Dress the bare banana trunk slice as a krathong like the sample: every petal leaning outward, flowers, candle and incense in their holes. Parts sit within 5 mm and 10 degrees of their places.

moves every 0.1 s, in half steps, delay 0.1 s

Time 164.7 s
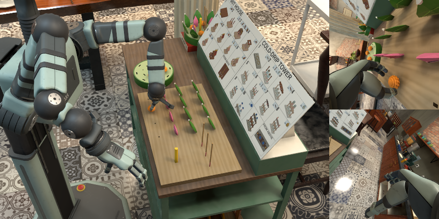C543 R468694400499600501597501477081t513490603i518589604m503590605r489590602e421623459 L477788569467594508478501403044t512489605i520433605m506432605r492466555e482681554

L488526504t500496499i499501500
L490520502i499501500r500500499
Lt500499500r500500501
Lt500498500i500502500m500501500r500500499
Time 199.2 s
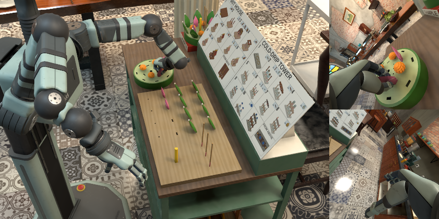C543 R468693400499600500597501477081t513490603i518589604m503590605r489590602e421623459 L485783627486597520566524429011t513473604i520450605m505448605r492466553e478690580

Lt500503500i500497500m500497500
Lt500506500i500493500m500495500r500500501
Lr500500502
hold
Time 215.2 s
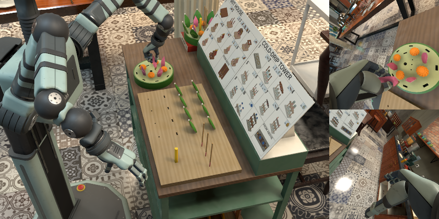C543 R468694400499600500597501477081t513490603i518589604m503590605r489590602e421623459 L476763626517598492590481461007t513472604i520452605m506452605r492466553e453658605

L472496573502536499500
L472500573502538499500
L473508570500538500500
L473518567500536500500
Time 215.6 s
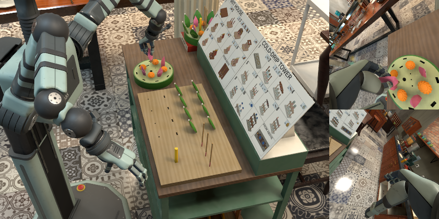C543 R468693400499600500597501477081t513490603i518589604m503590605r489590602e421623458 L471763640515598488578481441007t513472604i520452605m506452605r492466553e450657607

L476530563502536499500
L479542551502534499500
L483552536502528499500
L490548517500516500500
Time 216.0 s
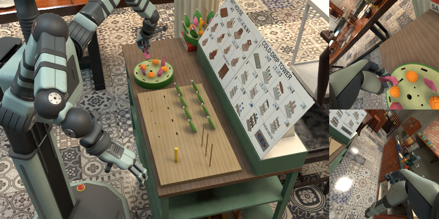C543 R468693400499600500597501477081t513490603i518589604m503590605r489590602e421623458 L466772653511598485559481422007t513472604i520452605m506452605r492466553e447664612

L495536506
L498518501
L498504497502500499500t501498500i499502500r500499499
hold
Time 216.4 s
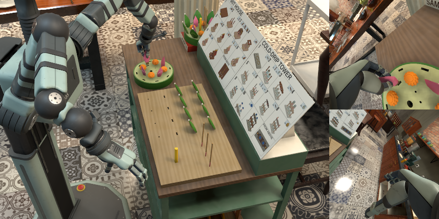C543 R468694400499600500597501477081t513490603i518589604m503590605r489590602e421623458 L466777654511598485557481420007t513472604i520452605m506452605r492466553e448668613

hold
L497502499503498501500
L499506498504496499500
L499506498
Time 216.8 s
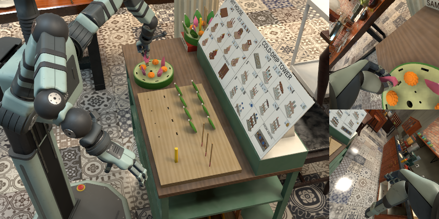C543 R468693400499600500597501477081t513490603i518589604m503590605r489590602e421623458 L466778654511598487558482420007t513472604i520453606m506452605r492465552e449669613

L496504498
L496504498
L498504497
L499504498
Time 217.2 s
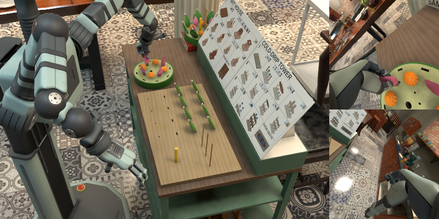C543 R468693400499600500597501477081t513490603i518589604m503590605r489590602e421623458 L466779653511598487558483421007t513472604i520453606m506452605r492465552e449670613

L497504499
hold
hold
hold
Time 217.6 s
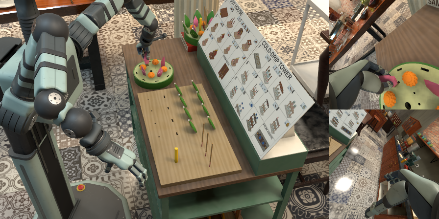C543 R468693400499600500597501477081t513490603i518589604m503590605r489590602e421623458 L466780654511598487558483421007t514472605i520453606m506452605r492465552e449671613

L496494498
L496490498
L499494498505502497500
L499498498510504493500t500496499i500502499m500501500
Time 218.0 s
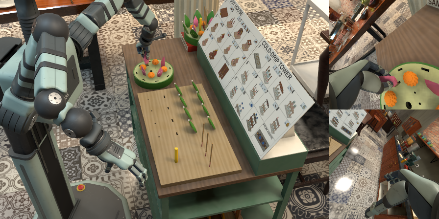C543 R468693400499600500597501477081t513490603i518589604m503590605r489590602e421623458 L466779654512599488558483420007t513472605i520453606m506452605r492465552e448670613

L498496497512506492500
L498494497509506492500
L498494497505504494500
hold
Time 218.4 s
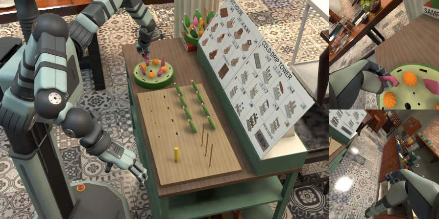C543 R468693400499600500597501477081t513490603i518589604m503590605r489590602e421623458 L466779653517598493554485417007t513472604i520453605m506452605r492465552e448668613

hold
hold
L497498499496496505500
L497498499494492509500
L497500499495494506500
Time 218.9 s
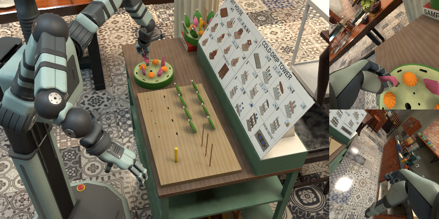C543 R468693400499600500597501477081t513490603i518589604m503590605r489590602e421623458 L466779653515599492556485418007t513472604i520453605m506452605r492465552e448669613

L499502498
L497504499
L497504499
L497504499
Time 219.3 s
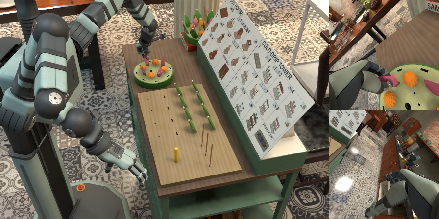C543 R468694400499600500597501477081t513490603i518589604m503590605r489590602e421623458 L466780653513599491557485420007t513472604i520453605m506452605r492465552e449670613

hold
L497500499
hold
hold
hold
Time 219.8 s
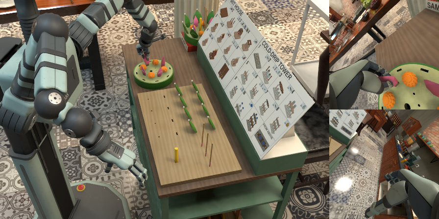C543 R468693400499600500597501477081t513490603i518589604m503590605r489590602e421623458 L466781654513599491557485420007t513472604i520453605m506452605r492465552e449671613

L496502498
L496506498
L499508498
L499508498
L497508499
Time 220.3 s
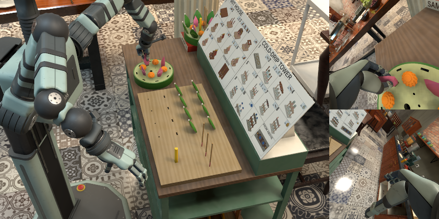C543 R468693400499600500597501477081t513490603i518589604m503590605r489590602e421623458 L466782654513599491557485420007t513472604i520453605m506452605r492465552e449672613

L499506498
L499504498
Lt500498499
L496500498t500499500i500501500m500501500
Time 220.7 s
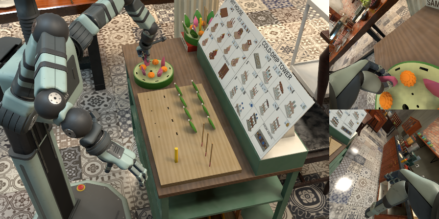C543 R468693400499600500597501477081t513490603i518589604m503590605r489590602e421623458 L466784654513599491557485419007t513472604i520453605m506452605r492465552e449673613

Lt500501500i500499500m500499500
hold
Lt500501500i500498500m500498500
Lt500501500m500498500
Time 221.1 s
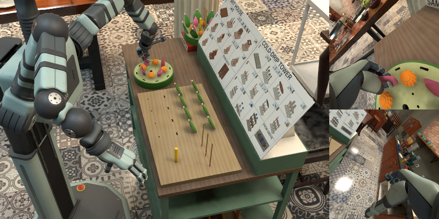C543 R468693400499600500597501477081t513490603i518589604m503590605r489590602e421623458 L466784653513599491557485419009t513473605i520452606m506451605r492465552e449674614

Lt500503500i500497500m500496500
Lt500506500i500492500m500493500r500500501
Lt500506500i500492500m500493500r500501502
Lt500504500
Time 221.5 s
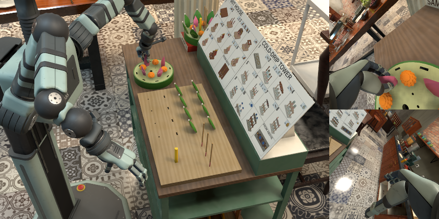C543 R468693400499600500597501477081t513490603i518589604m503590605r489590602e421623458 L466784653513599491557485420020t513477605i520445606m506445605r492466553e449674614

Lr500501502
hold
L497494499r500500501
L496476501
L494456502
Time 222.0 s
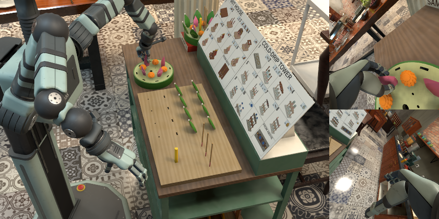C543 R468693400499600500597501477081t513490603i518589604m503590605r489590602e421623458 L466784654513599491557485420024t513479605i520443606m506442605r492466555e449672613

L493432500500496500500
L498418494497490499500
L518426473496480498500
L539446454493468497500
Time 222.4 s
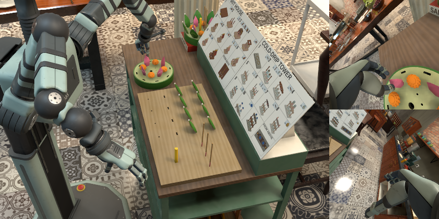C543 R468693400499600500597501477081t513490603i518589604m503590605r489590602e421623458 L465772654514599491560484422024t513479605i520443606m506442605r492466555e447663612

L554468441492462496500
L562482435494462495500
L561494433494462495500
L560500432493462493500
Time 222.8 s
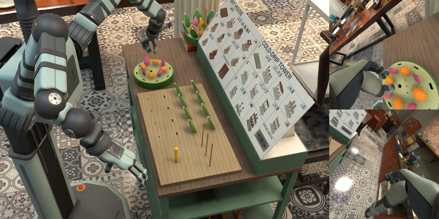C543 R468694400499600500597501477081t513490603i518589604m503590605r489590602e421623459 L478764641520597491579478442024t513479605i520443606m506442605r492466555e453660606

L559502430493462493500
L559502430494462492500
L561502431494462492500
L563502432496462491500
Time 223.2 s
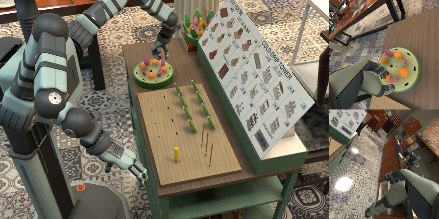C543 R468693400499600500597501477081t513490603i518589604m503590605r489590602e421623459 L491764627528596493590471467024t513479605i520443606m506442605r492466555e460664602

L563504432496462491500
L563506432496462491500
L561510433496462491500
L562514435499462491500
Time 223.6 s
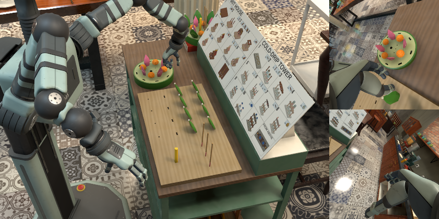C543 R468694400499600500597501477081t513490603i518589604m503590605r489590602e421623459 L505766613535594499594465494024t513479605i520443606m506442605r492466555e466669596

L561522443499464491500
L556528451499466491500
L542532469500476493500
L524528486
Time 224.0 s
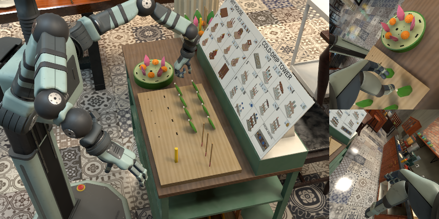C543 R468694400499600500597501477081t513490603i518589604m503590605r489590602e421623459 L517770603539592507590460516024t513479605i520443606m506442605r492466555e471675590

L509516496
L502502499499500498500
hold
hold
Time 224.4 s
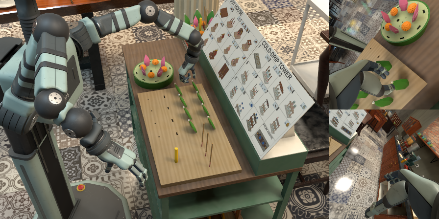C543 R468693400499600500597501477081t513490603i518589604m503590605r489590602e421623459 L521774601540591509589459520024t513479605i520443606m506442605r492466555e474679587

L503512501
L509528503
L517544503
L519548504t500498500i500503500m500502500
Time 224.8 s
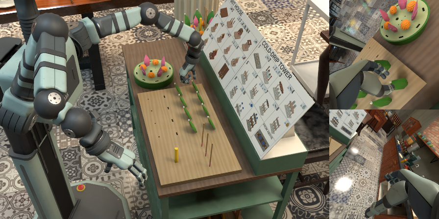C543 R468693400499600500597501477081t513490603i518589604m503590605r489590602e421623459 L523778602540591509589459520024t513479605i520443606m506442605r492466555e476686584

L517542503t500497500m500501500
L511530502t500496499m500502499r500500499
L504514499t499500500m499500500r500500501
Lt500498500i500502500m500502500r500500499
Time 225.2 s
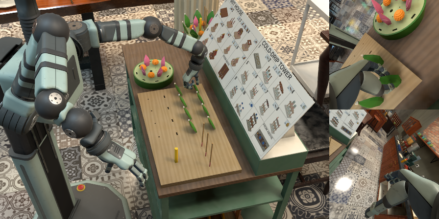C543 R468694400499600500597501477081t513490603i518589604m503590605r489590602e421623459 L526786602540591509589459520020t513477604i520445606m506444605r492466555e477694580

Lt500501501i500500499m500500501r500500501
Lt500498500i500503500m500501500r500500499
L497498499t500497499i500503499m500501499
Lt500497500i500503500m500503500r500500501
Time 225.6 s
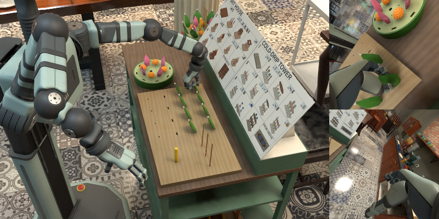C543 R468693400499600500597501477081t513490603i518589604m503590605r489590602e421623459 L527787602540591509589459520018t513476605i520447605m505445605r492466555e477695580

Lt500495500i500505500m500505500r500500501
hold
Lt500496500i500504500m500505500
Lt500499500m500505500
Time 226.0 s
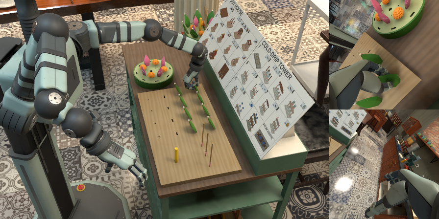C543 R468693400499600500597501477081t513490603i518589604m503590605r489590602e421623459 L527787602540591509589459520009t513472605i520451606m505449605r492466556e477696580

Lt500501500i499500500m500505500
Lt500498500i499501500m500501500
Lt500495498i499502499m500500499r500500499
L496496498r500500498
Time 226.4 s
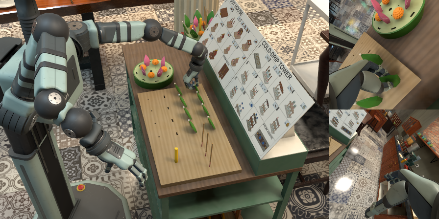C543 R468693400499600500597501477081t513490603i518589604m503590605r489590602e421623459 L527787602540591509589459520008t513473605i520452606m505453606r492466556e477696580

L496484498t500494498i500503499m500501499
L496466498t500496499r500500498
L493444500
L489426505
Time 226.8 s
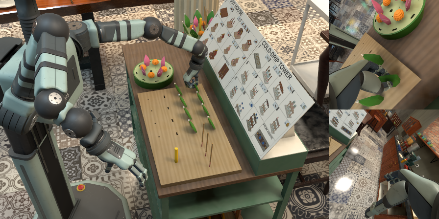C543 R468694400499600500597501477081t513490603i518589604m503590605r489590602e421623459 L527783602540591509589459520007t512471604i520452605m506451605r492466553e477689581

L474418518
L455418536501498502500
L436432552
L424450560
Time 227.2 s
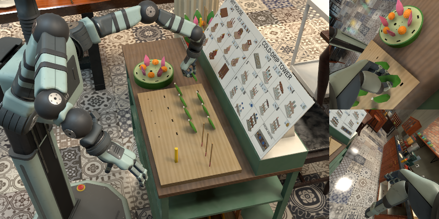C543 R468694400499600500597501477081t513490603i518589604m503590605r489590602e421623459 L520766608540591510589459521007t512471604i520453605m506451605r492466553e470674592

L416466561499500503500
L412474559
L408480554
L405482549t502496499r500499499e424482560
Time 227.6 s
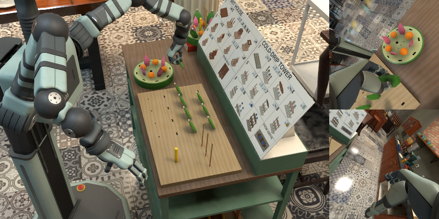C543 R468693400499600500597501477081t513490603i518589604m503590605r489590602e421623459 L503760621539592509589460521007t512471604i520453605m506451605r492466553e456667606

L405482542501500502500
L406482536e423490546
L410486528499500503500e428480533
L413488522e449446504
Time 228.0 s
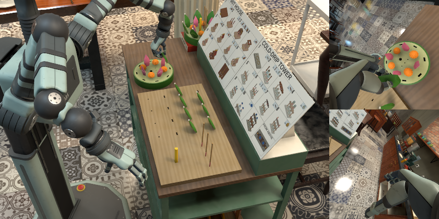C543 R468693400499600500597501477081t513490603i518589604m503590605r489590602e421623458 L483757630538592509590461521006t513471604i520453605m506452605r492465552e439664616

L410492518e472414473
L398500517e487414460
L394518512e497444468
L404542508499500503500e509482484
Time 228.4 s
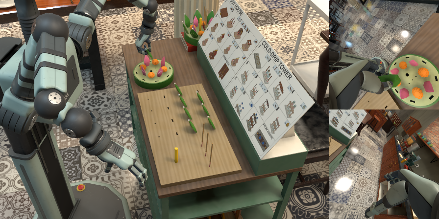C543 R468694400499600501597501477081t513490603i518589604m503590605r489590602e421623458 L464757633537592509590462521006t513471604i520453605m506452605r492465552e435648611

L424562506e525514497
L451572503e535534505
L474566501e536542507
L487550499e532538504
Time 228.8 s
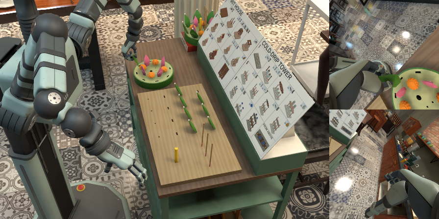C543 R468693400499600500597501477081t513490603i518589604m503590605r489590602e421623459 L451768634536593509590463521006t513471604i520453605m506452605r492465552e439651610

L494530499e523526501
L498512497
hold
L497498499
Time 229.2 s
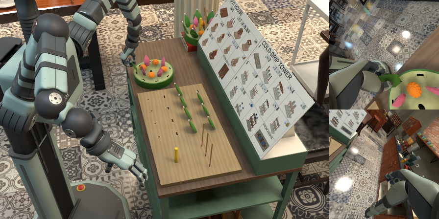C543 R468694400499600500597501477081t513490603i518589604m503590605r489590602e421623458 L449776634536593509590463521006t513471604i520453605m506452605r492465552e443657611

hold
hold
L499502498497498502500
L499506498496496505500
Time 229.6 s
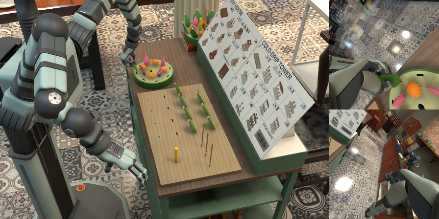C543 R468693400499600500597501477081t513490603i518589604m503590605r489590602e421623458 L449776635536593509590463521006t513471604i520453605m506452605r492465552e443657611

L497508499498496504500
L497506499
L497506499
L498504497t500496499
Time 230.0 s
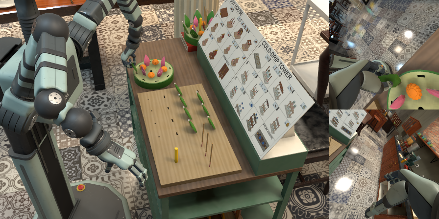C543 R468693400499600500597501477081t513490603i518589604m503590605r489590602e421623458 L449778635534594508591465523006t513471604i520453605m506452605r492465552e444660612

L498504497
hold
L497502499
hold
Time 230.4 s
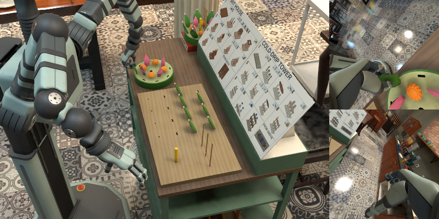C543 R468693400499600500597501477081t513490603i518589604m503590605r489590602e421623458 L449779635534594508591465523006t513471604i520453605m506452605r492465552e444660612

hold
hold
L499502498500498500500
L499506498
L497508499499498498500
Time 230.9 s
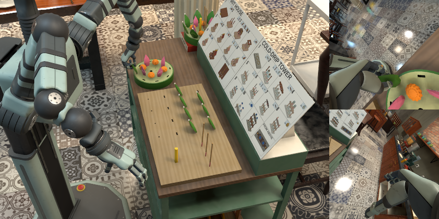C543 R468693400499600500597501477081t513490603i518589604m503590605r489590602e421623458 L449780634534594508591465524006t513471604i520453605m506452605r492465552e444661613

L497508499499498498500
L499508498
L498508497
hold
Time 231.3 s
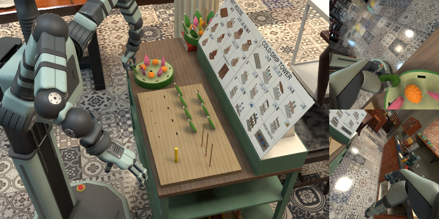C543 R468693400499600500597501477081t513490603i518589604m503590605r489590602e421623458 L449782634534594508590465525006t513471604i520453605m506452605r492465552e444663614

L497502499t500497500
Lt500499500i500501500m500501500
Lt500501500i500499500m500499500
hold
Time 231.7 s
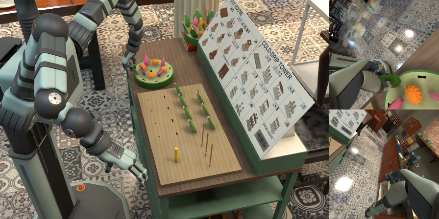C543 R468693400499600500597501477081t513490603i518589604m503590605r489590602e421623458 L449783635534594508590465525008t513472605i520452606m506451605r492465552e444664614

Lt500501500i500499500m500498500
Lt500501500i500498500
Lt500503500i500497500m500497500
Lt500507500i500492500m500493500r500500501
Li500492500m500493500r500501502
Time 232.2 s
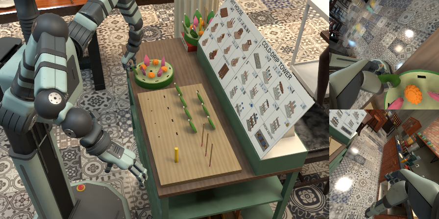C543 R468693400499600500597501477081t513490603i518589604m503590605r489590602e421623458 L449783635534594508590465525014t513475605i520449605m506448605r492465552e444664614

Lt500504500r500501503
hold
hold
L496496498
L491480497
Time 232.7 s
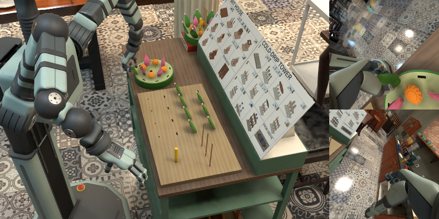C543 R468693400499600500597501477081t513490603i518589604m503590605r489590602e421623458 L449783635534594508590465525024t512479605i520442605m506442605r492466555e444663614

L484458494
L475432493e500436468
L469414487e514422446
L480402475e518416431
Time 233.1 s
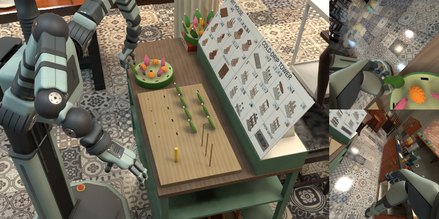C543 R468693400499600500597501477081t513490603i518589604m503590605r489590602e421623458 L446773634534594508590465525024t512479605i520442605m506442605r492466555e444651607

L498404458502500499500e517420423
L528428439501500497500e520438423
L554458426e523462435
L572486421
